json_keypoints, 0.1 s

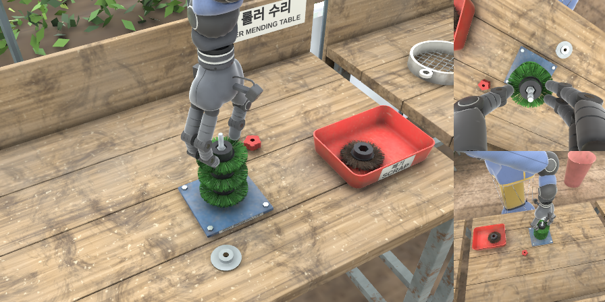R 768 -91 157, 1 0 -100, -16 99 0, 60, tips 0 -42 177, 15 40 178, -15 40 179. Base. Camera 245 347 746, 56 -49 -67, -68 -73 -4
{"arm": {"points": [767.5, -90.7, 277.2, 774.4, -130.2, 157.2, 761.8, -51.2, 157.2], "thumb": [0.0, -42.1, 176.8], "index": [15.2, 40.4, 178.3], "middle": [-15.2, 40.3, 178.5]}, "base": [0.0, 0.0, 0.000]}

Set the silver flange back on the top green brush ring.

{"arm": {"points": [767.6, -91.5, 279.8, 774.6, -131.2, 159.8, 761.9, -51.9, 159.7], "thumb": [0.0, -42.3, 176.8], "index": [15.2, 40.6, 178.2], "middle": [-15.2, 40.5, 178.5]}}
